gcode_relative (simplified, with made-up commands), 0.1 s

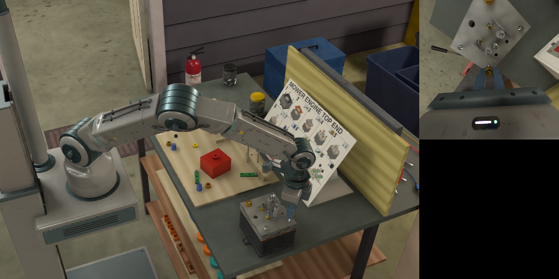R 573 -330 855, 0 0 -100, 72 69 0, 16. Base. Camera -26 -1170 1926, 29 72 -62, 93 -38 0

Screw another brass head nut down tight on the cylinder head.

G91 G1 X-0.1 Y0.4 Z-2.8 A0.0 B0.0 C0.0 S0.4
